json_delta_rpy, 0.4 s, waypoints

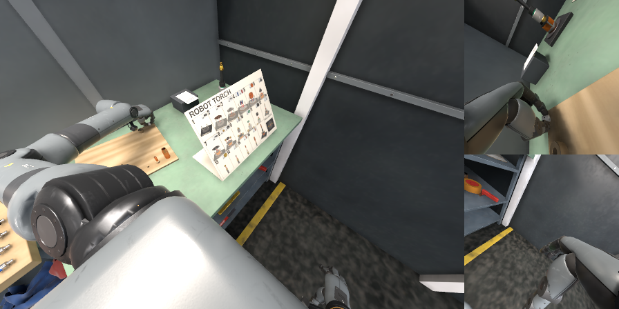R 287 -199 653, 0 1 -100, 100 0 0, 96, tips 17 -13 122, 29 106 123, 6 107 125, -18 107 121. L 314 796 832, 7 37 -93, -98 -12 -12, 1, tips 17 -34 123, 24 -58 125, 6 -44 71, -13 -40 64. Base. Head 40 52. Camera 108 49 1364, 48 40 -78, 64 -77 0

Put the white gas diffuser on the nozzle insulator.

{"right": {"position": {"x": -0.1, "y": 0.0, "z": 0.0}, "rotation": {"roll": 0.0, "pitch": -0.1, "yaw": 0.0}, "thumb": {"thumb_x": 0.0, "thumb_y": 0.1, "thumb_z": 0.0}, "index": {"index_x": 0.0, "index_y": -0.1, "index_z": 0.0}, "middle": {"middle_x": 0.0, "middle_y": -0.1, "middle_z": 0.0}, "ring": {"ring_x": 0.0, "ring_y": -0.1, "ring_z": 0.0}}, "left": {"position": {"x": 1.6, "y": -5.5, "z": -1.0}, "rotation": {"roll": 15.9, "pitch": -2.0, "yaw": -0.3}, "grip": 0.00, "thumb": {"thumb_x": 0.9, "thumb_y": -3.4, "thumb_z": -0.7}, "index": {"index_x": 0.1, "index_y": 3.4, "index_z": -1.0}, "middle": {"middle_x": 0.0, "middle_y": 0.1, "middle_z": 0.7}, "ring": {"ring_x": 0.1, "ring_y": 0.0, "ring_z": -0.1}}, "base": {"forward": -0.2, "left": 0.0, "turn_left": 0.0}}
